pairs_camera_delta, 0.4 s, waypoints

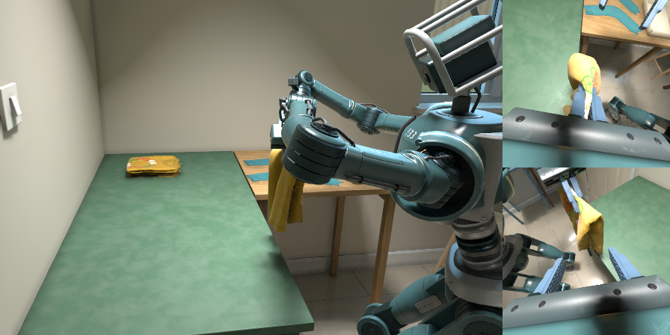R 133 -107 1282, -17 84 -51, -98 -9 18, 77. L 99 -28 1137, -6 51 86, 100 1 6, 7. Base. Camera 616, 3 -94 -33

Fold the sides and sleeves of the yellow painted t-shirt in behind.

R: position x=-17 y=-2 z=-25 rotation rx=+3.4 ry=-7.8 rz=-3.0 grip=+1 | L: position x=+11 y=+7 z=+4 rotation rx=-0.2 ry=+6.8 rz=+2.4 grip=-1 | base forward=+0 left=+0 turn_left=+0.0
